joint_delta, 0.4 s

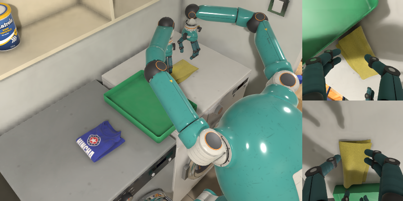R joints 136 64 -95 76 113 -90 -145, 602 -207 85, -1 4 -100, -100 -8 1, 57, tips 0 -38 145, 12 36 147, -12 37 146. L joints 141 28 -92 54 -63 92 21, 585 -40 92, -3 -2 -100, 83 -55 -2, 57, tips 0 38 145, 12 -36 147, -12 -36 146. Torso joints 337. Base. Camera -213 726 1003, 53 -44 -72, -65 -76 -1

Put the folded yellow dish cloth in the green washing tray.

R492483500496496503509501t500499500i500500500m500500500 L497502482504504481654501t500500500i500500500m500500500
